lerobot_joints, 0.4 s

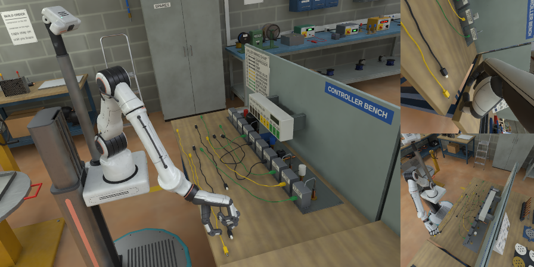R joints 57 24 125 -49 -31 -5, 449 -462 91, 11 -56 -82, 99 14 3, 11, tips 24 44 155, 25 90 156, 9 62 105, -14 58 93, -30 56 84. Torso joints 546. Base. Camera 278 -1170 912, 15 87 -47, 97 -22 -11
{"j1.pos": 56.9, "j2.pos": 23.5, "j3.pos": 125.1, "j4.pos": -49.0, "j5.pos": -30.7, "j6.pos": -5.0, "grip.pos": 8, "thumb_x.pos": 24.3, "thumb_y.pos": 43.8, "thumb_z.pos": 154.8, "index_x.pos": 24.6, "index_y.pos": 89.7, "index_z.pos": 156.4, "middle_x.pos": 9.3, "middle_y.pos": 61.8, "middle_z.pos": 105.2, "ring_x.pos": -13.9, "ring_y.pos": 57.6, "ring_z.pos": 93.4, "little_x.pos": -30.5, "little_y.pos": 55.6, "little_z.pos": 84.3, "t1.pos": 546.4, "forward.pos": 0.0, "left.pos": 0.0, "turn_left.pos": 0.0}

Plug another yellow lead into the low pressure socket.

{"j1.pos": 57.1, "j2.pos": 23.9, "j3.pos": 124.8, "j4.pos": -47.1, "j5.pos": -27.8, "j6.pos": -6.9, "grip.pos": 8, "thumb_x.pos": 23.6, "thumb_y.pos": 43.7, "thumb_z.pos": 154.6, "index_x.pos": 24.6, "index_y.pos": 89.4, "index_z.pos": 156.2, "middle_x.pos": 9.2, "middle_y.pos": 62.0, "middle_z.pos": 105.5, "ring_x.pos": -14.0, "ring_y.pos": 57.5, "ring_z.pos": 92.7, "little_x.pos": -29.7, "little_y.pos": 55.8, "little_z.pos": 83.9, "t1.pos": 546.4, "forward.pos": 0.0, "left.pos": 0.0, "turn_left.pos": 0.0}
